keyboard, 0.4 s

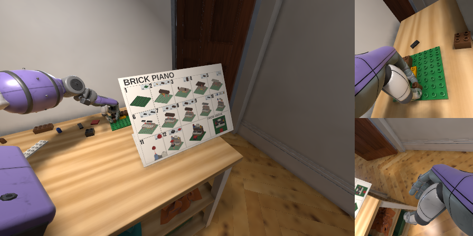R 475 128 43, -75 56 35, 64 48 59, 37, tips 15 21 124, 24 73 125, 6 72 125, -10 40 66. L -307 374 526, 1 100 0, -59 1 -81, 4, tips 15 -32 124, 16 -57 125, 7 -44 63, -10 -43 56. Base. Head 35 35. Camera 399, 0 57 82, 100 0 0

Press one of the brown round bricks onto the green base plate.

L> a1 r5 w1 z4 thumb -1 18 4 index -3 -16 5 middle 0 2 0 ring 0 2 1
